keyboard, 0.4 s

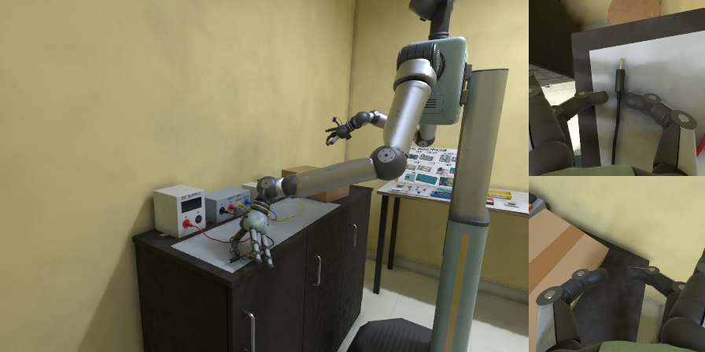R 360 132 1655, -69 57 43, 25 -37 89, 21, tips 0 -20 129, 23 102 129, 0 18 131, -23 103 129. L -68 404 773, -36 79 -49, -67 15 72, 19, tips 0 19 128, 23 -101 131, 0 -18 131, -23 -103 129. Base. Camera 1270, 0 20 98, 100 -1 0

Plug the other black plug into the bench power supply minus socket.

L> f1 w1 x4 thumb 0 -2 1 middle 0 3 0
